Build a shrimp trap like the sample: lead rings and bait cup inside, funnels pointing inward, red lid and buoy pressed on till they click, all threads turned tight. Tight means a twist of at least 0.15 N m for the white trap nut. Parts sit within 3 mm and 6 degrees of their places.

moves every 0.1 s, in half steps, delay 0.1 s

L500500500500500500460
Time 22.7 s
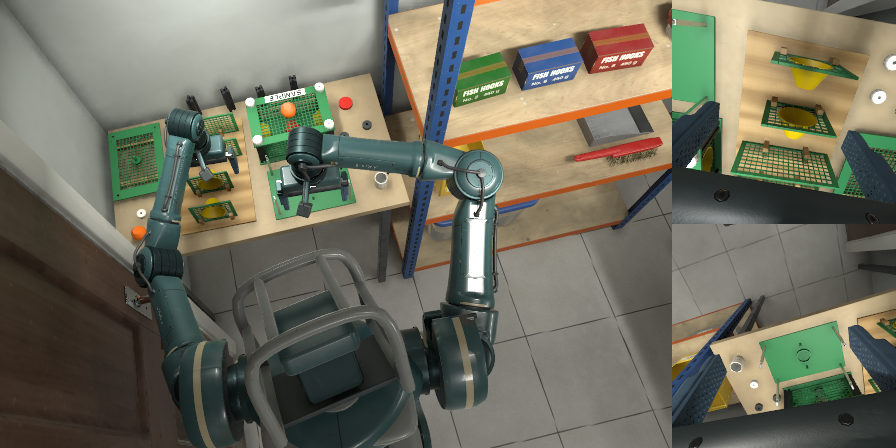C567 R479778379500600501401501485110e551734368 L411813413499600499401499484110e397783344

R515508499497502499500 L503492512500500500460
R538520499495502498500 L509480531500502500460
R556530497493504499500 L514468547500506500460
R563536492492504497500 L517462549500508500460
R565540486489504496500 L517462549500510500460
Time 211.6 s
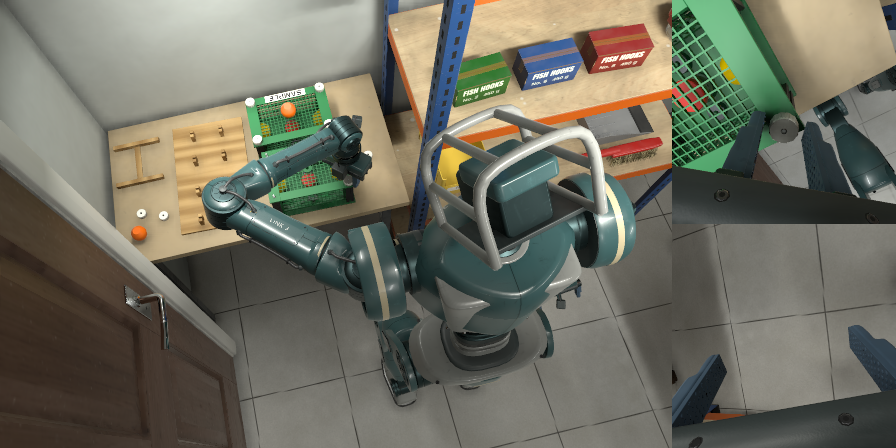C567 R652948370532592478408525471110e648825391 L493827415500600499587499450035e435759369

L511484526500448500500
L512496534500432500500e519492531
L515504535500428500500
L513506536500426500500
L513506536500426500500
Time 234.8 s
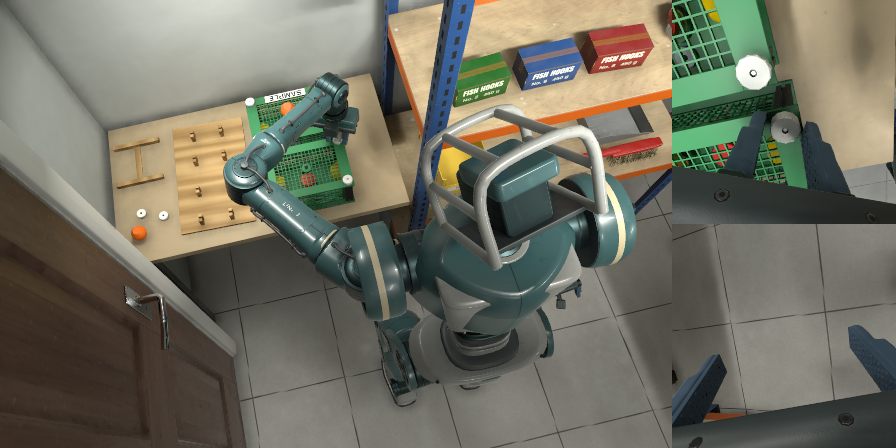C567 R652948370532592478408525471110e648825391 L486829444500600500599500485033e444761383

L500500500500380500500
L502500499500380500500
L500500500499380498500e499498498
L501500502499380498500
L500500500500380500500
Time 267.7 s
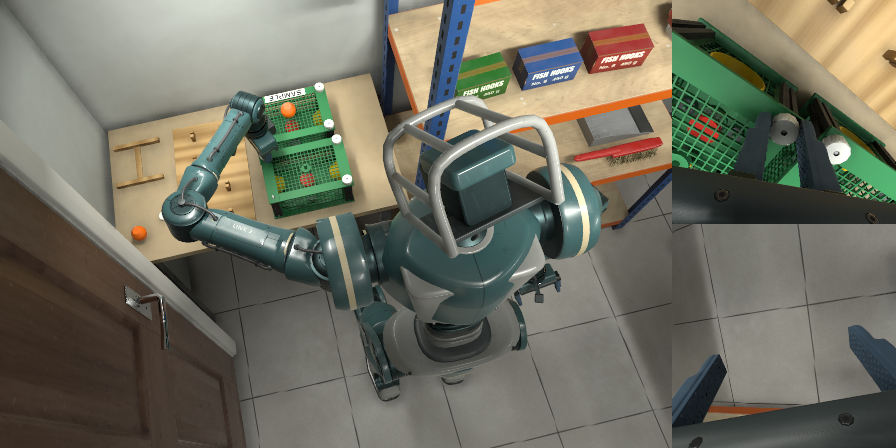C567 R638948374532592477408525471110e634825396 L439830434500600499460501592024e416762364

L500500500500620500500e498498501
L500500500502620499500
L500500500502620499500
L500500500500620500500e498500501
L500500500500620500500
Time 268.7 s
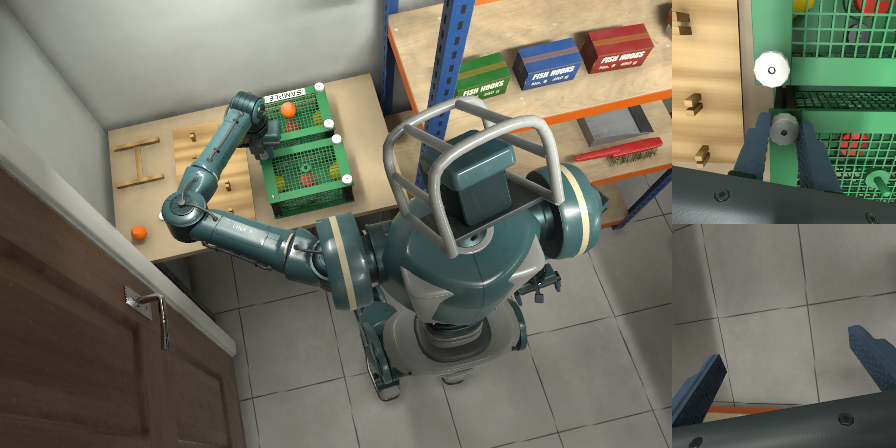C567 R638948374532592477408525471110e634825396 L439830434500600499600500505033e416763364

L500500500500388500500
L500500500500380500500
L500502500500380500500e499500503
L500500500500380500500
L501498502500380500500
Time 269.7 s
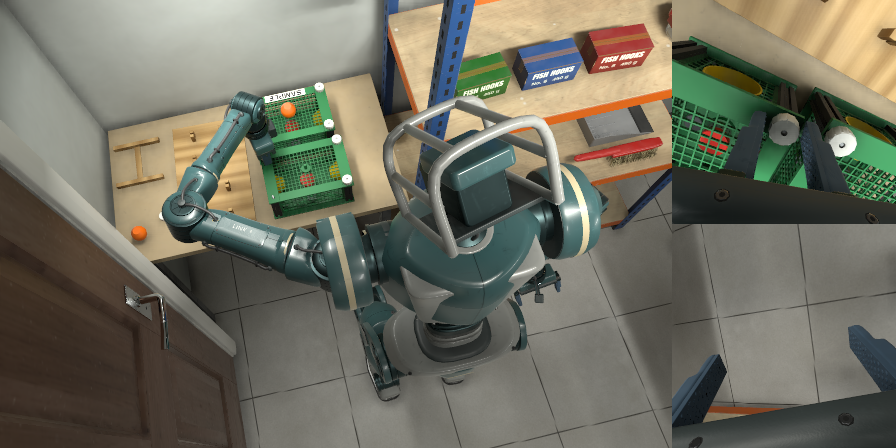C567 R638948374532592477408525471110e634825396 L439830434500600500438501578033e416763364

L500498500498378501500
L499502498497380499500e498498501
L500502500500380500500
L501500502500380500500
L500500500500380500500
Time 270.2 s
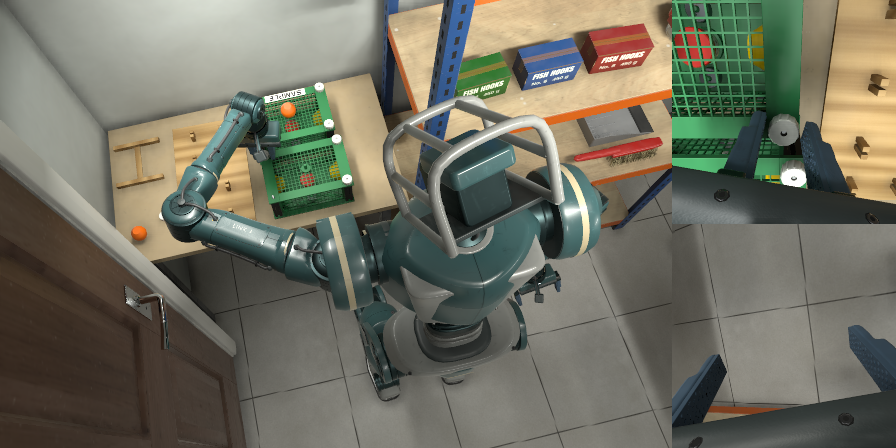C567 R638948374532592477408525471110e634825396 L439830434500600500402500478033e416763364

L500500500500380500500e498498501
L500498500500380500500
L500498500499380498500
L500500500499380498500e498498501
L500500500498380501500
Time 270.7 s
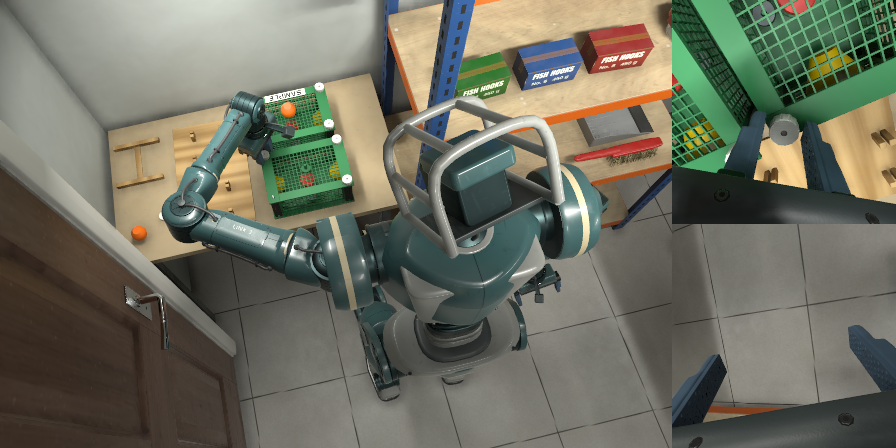C567 R638948374532592477408525471110e634825396 L439830434501600499477500403033e416762364

L500500500498380501500
L500502500500380500500e498498501
L500500500500380500500
L500498500500386500500
L500500500500428500500
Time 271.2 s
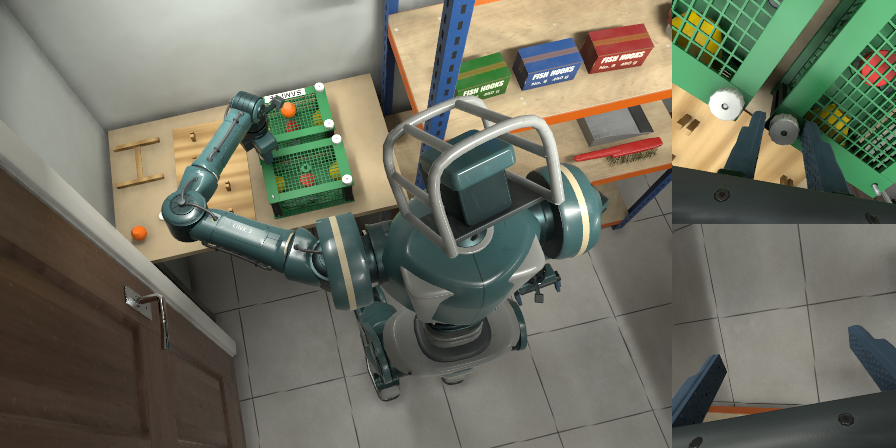C567 R638948374532592477408525471110e634825396 L439829434500600499576499435033e416762364

L500500500500474500500
L500500500
hold
L500500500500508500488
L500500500500550500500
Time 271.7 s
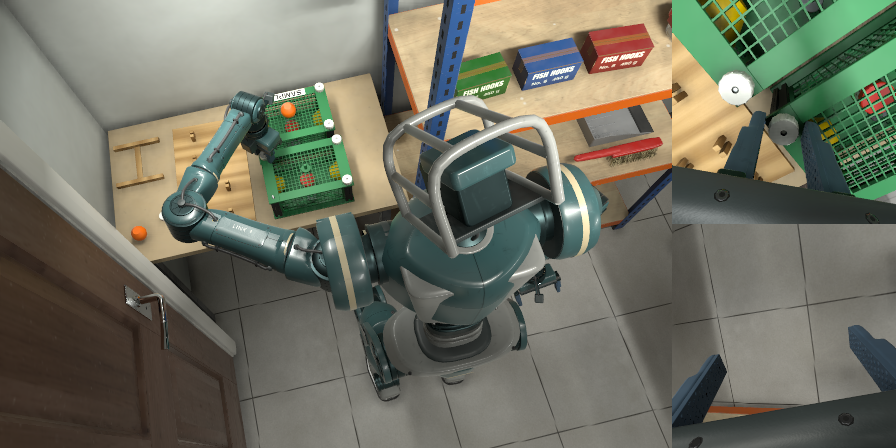C567 R638948374532592477408525471110e634825396 L439830434500600499582499442030e416763364

L500500500500594500500e498496501
L500500500500616500500
L500500500502620499500
L500500500502622499500e497498499
L500500500500620500500
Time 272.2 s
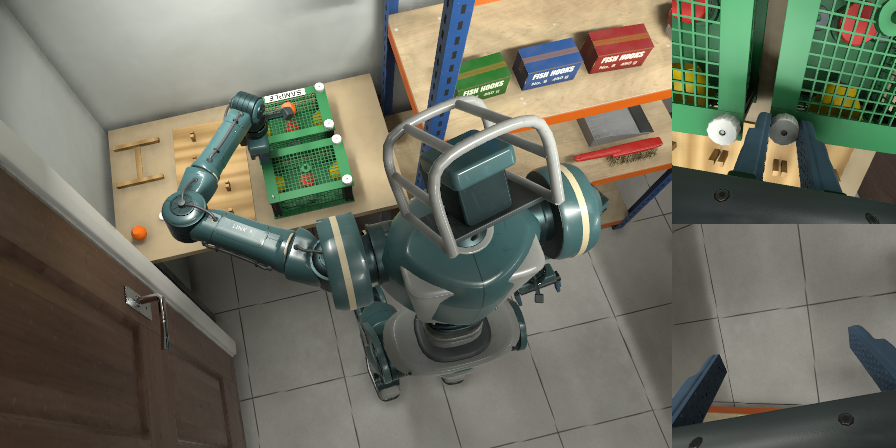C567 R638948374532592477408525471110e634825396 L439830434501600499495499400024e416762364

L500500500500620500500
L500500500502620499500e497498499
L500500500502620499500
L500500500503620501500
L500500500503622501500
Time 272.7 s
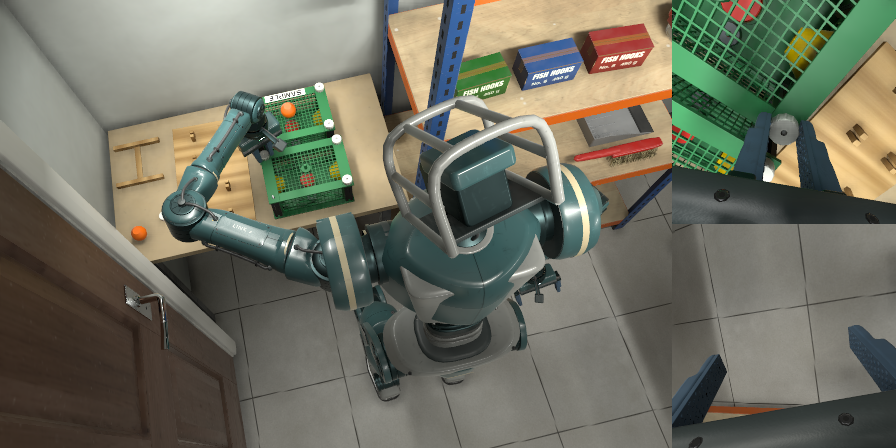C567 R638948374532592477408525471110e634825396 L439830434500600499408500460024e416763364

L500500500500620500500e497496499
L500500500500620500500
L500500500500620500500
L500500500500620500500e498498501
L500500500500622500500
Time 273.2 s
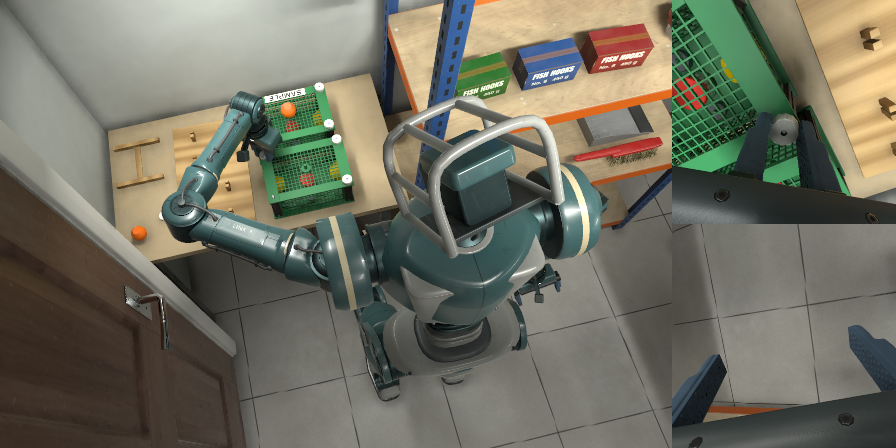C567 R638948374532592477408525471110e634825396 L439830434500600499424501565024e416762364

L500500500502620499500
L500500500502620499500e497498499
L500500500502620499500
L500500500503620501500
L500500500503622501500
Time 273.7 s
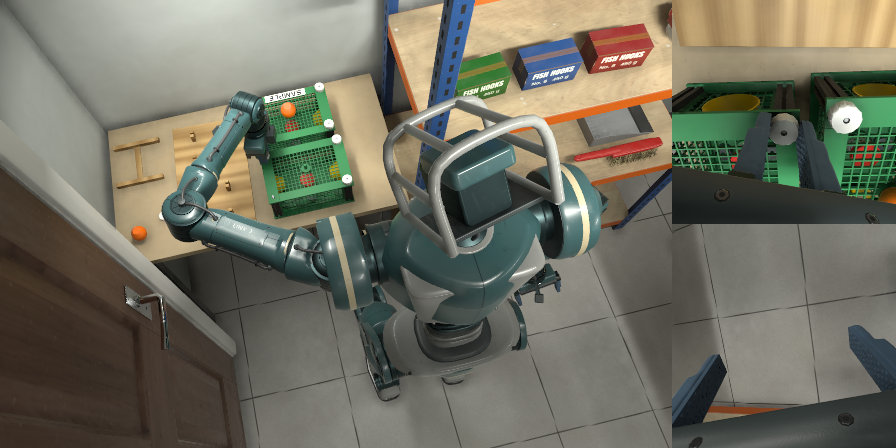C567 R638948374532592477408525471110e634825396 L439830434500600499525501597024e416763364

L500500500502622499500e498498501
L500500500500620500500
L500500500502620499500
L500500500502620499500e497498499
L499500498502604499510
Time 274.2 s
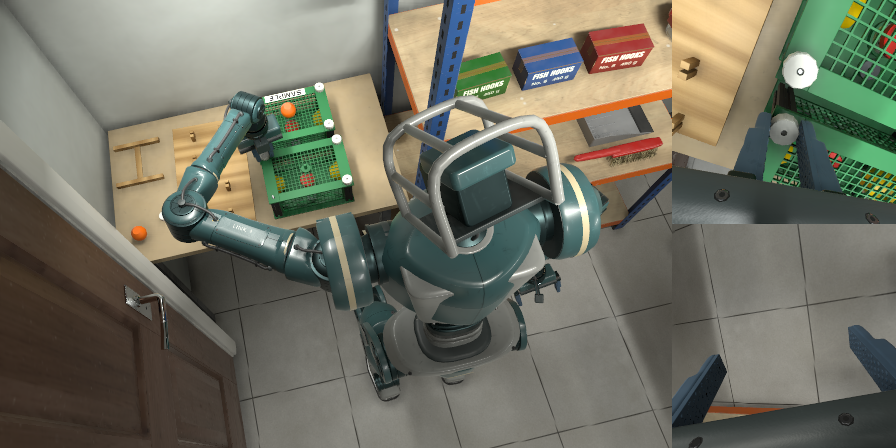C567 R638948374532592477408525471110e634825396 L439830434500600499598500519024e416762364

L500500500500520500509
L500498500500432500500
L500500500500388500500e498498501
L499500498500380500500
L500500500500380500500
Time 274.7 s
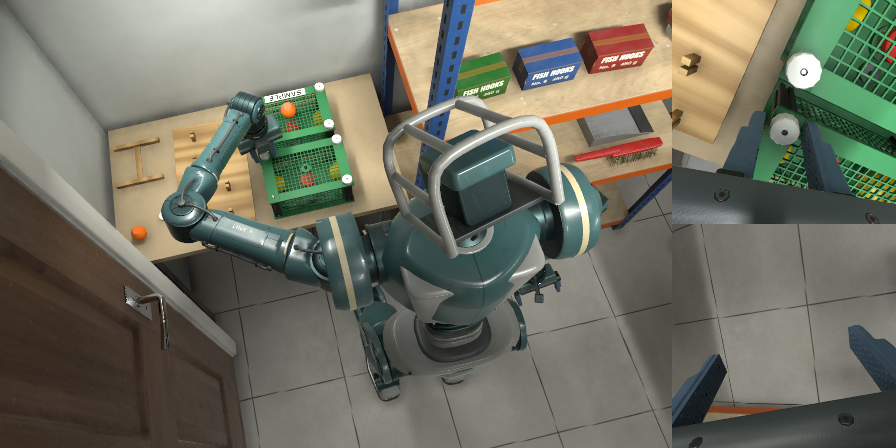C567 R638948374532592477408525471110e634825396 L439830434500600500578500563033e416762364

L500500500498380501500e499498503
L500500500498380501500
L501498502500380500500
L500500500499380498500e498500501
L500500500499380498500
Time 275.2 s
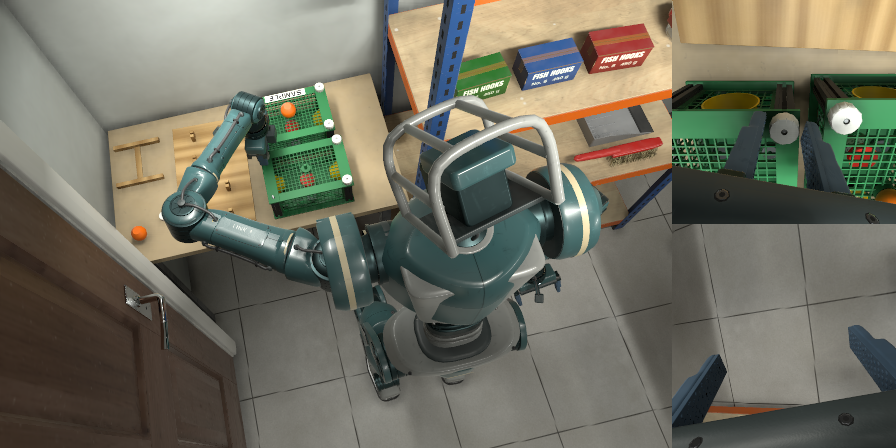C567 R638948374532592477408525471110e634825396 L439830434500600499478501598033e416762364

L500500500500378500500
L500500500498380501500e499498503
L500500500498380501500
L500500500500380500500
L499502498499380498500e498500501
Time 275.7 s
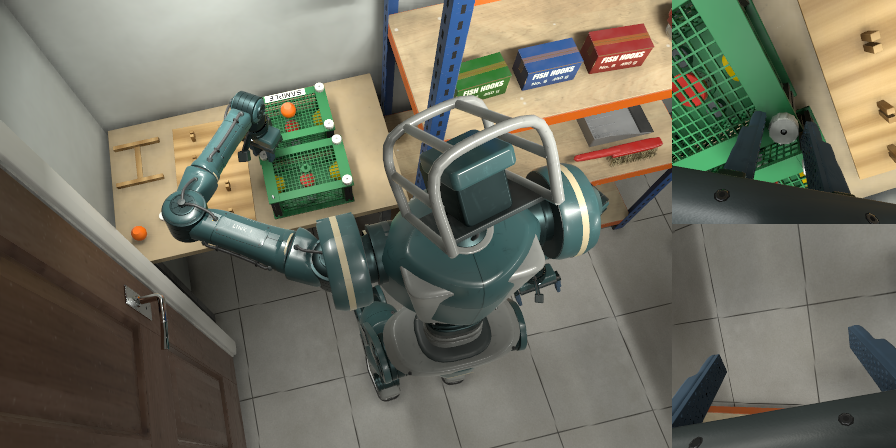C567 R638948374532592477408525471110e634825396 L439830434500600500403500523033e416763364

L498500501499380498500
L501498502500380500500
L502500499498380501500e499498503
L500500500498380501500
L500500500500380500500
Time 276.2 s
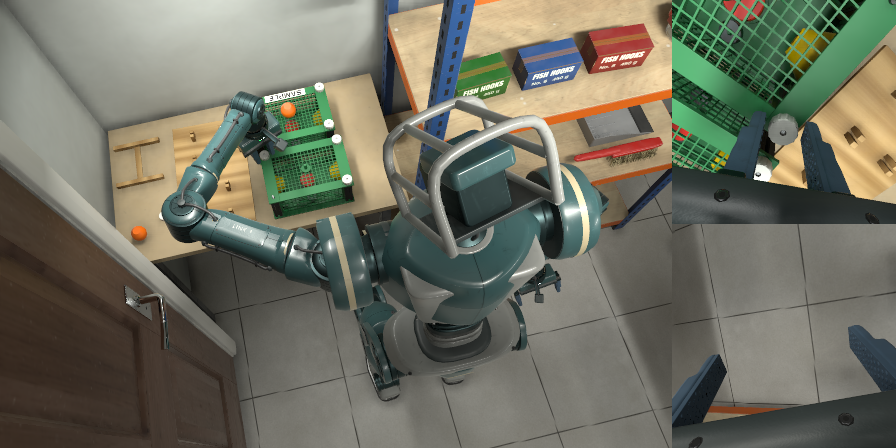C567 R638948374532592478408525471110e634825396 L439830434500600499429500430033e416762364

L500500500500380500500e497498499
L500500500500378500500
L500498500500380500500
L499500498499380498500e497500499
L500500500500380500500
